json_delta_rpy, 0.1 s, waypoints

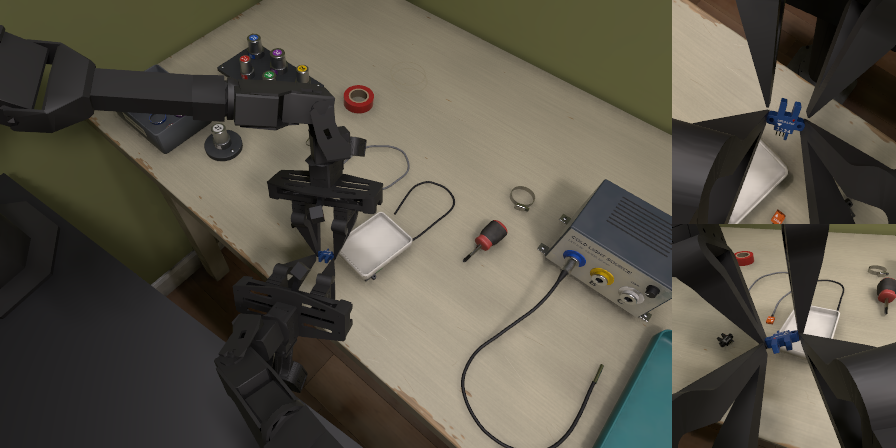R 326 20 106, 88 15 -45, 27 -94 20, 26. L 353 28 106, -35 -31 -88, -27 94 -22, 25. Camera 117 -149 664, 42 29 -86, 57 -82 0

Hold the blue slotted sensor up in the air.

{"right": {"position": {"x": -0.7, "y": -0.7, "z": -0.5}, "rotation": {"roll": -0.1, "pitch": 0.2, "yaw": -0.2}, "grip": 0.20}, "left": {"position": {"x": -0.1, "y": 0.1, "z": -0.1}, "grip": 0.23}}
